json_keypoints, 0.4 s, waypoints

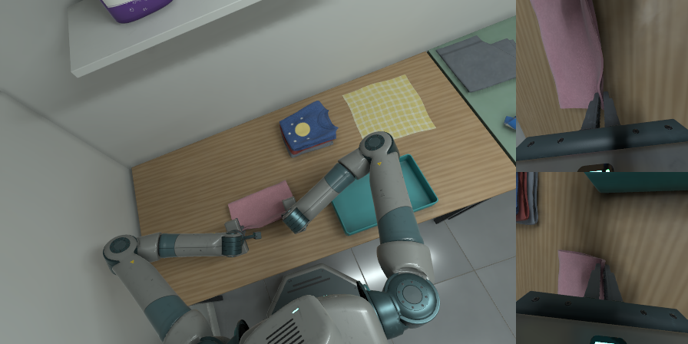R 467 -60 19, 37 1 -93, -93 0 -37, 8. L 461 168 20, 37 0 -93, -93 -1 -37, 9. Base. Camera 155 -64 1207, 41 7 -91, -29 -94 -20
{"right": {"points": [423.2, -60.5, 131.0, 480.7, -59.7, 24.7, 454.3, -59.9, 14.2]}, "left": {"points": [416.5, 167.7, 131.4, 447.3, 167.9, 14.5, 474.1, 168.0, 25.1]}, "base": [0.0, 0.0, 0.000]}

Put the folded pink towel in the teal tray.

{"right": {"points": [424.7, -59.9, 129.0, 486.2, -59.6, 25.0, 461.4, -59.7, 13.9]}, "left": {"points": [418.2, 167.7, 129.4, 454.4, 168.0, 14.2, 479.7, 168.2, 25.5]}, "base": [0.2, 0.1, 0.000]}
